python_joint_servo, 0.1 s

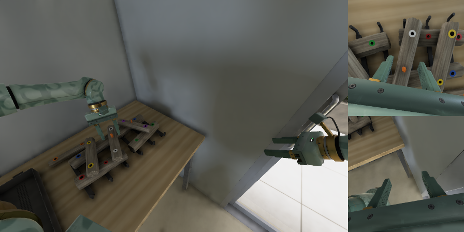R joints 105 64 -114 107 -77 38 -43, 521 -217 193, 34 61 -71, 87 -49 0, 66. L joints 103 74 -112 92 -100 99 -148, 401 421 140, -23 -27 -94, -75 66 0, 54. Torso joints 334. Base. Head 20 41. Camera 146 28 578, 71 25 -66, 34 -94 0
right.servo_j([1.837, 1.110, -1.984, 1.865, -1.348, 0.656, -0.756])
right.gripper.move(0.066)
left.servo_j([1.803, 1.291, -1.959, 1.612, -1.749, 1.733, -2.578])
left.gripper.move(0.054)
torso.move(0.334)
base.move(0.000, 0.000, 0.000)
head.move(0.345, 0.723)

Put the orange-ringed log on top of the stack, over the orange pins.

right.servo_j([1.837, 1.108, -1.984, 1.864, -1.348, 0.656, -0.755])
left.servo_j([1.853, 1.308, -1.923, 1.610, -1.738, 1.818, -2.511])
head.move(0.342, 0.723)
